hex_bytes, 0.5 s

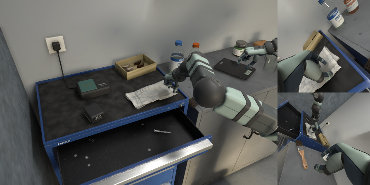R 503 538 913, -31 95 8, -92 -32 23, 18, tips 13 18 104, 13 61 106, 5 37 63, -8 34 55. L 161 641 861, -1 100 2, 50 3 -86, 17, tips 13 -19 104, 13 -59 105, 6 -36 62, -8 -34 56. Camera 806, 0 61 79, 100 0 0

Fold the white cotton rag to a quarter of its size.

804802800800800800C6480080080080080080080080080080080080071D84A93D800800800CB0800800800800800800800800800800800800
